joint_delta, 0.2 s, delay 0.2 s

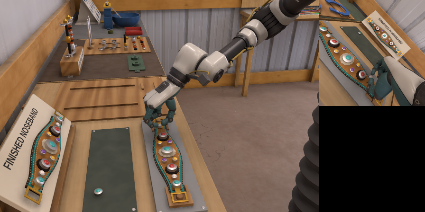R joints -26 53 108 27 -40 32, 365 -448 39, 4 0 -100, 99 -10 4, 3, tips 18 34 106, 19 57 108, 7 45 63, -10 42 56, -22 42 51. Torso joints 435. Base. Camera 749 207 498, -45 -77 -46, -86 51 0

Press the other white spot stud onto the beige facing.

R460536502489537545497t500507496i501491495m500500500r500500500l500500500 B500500500
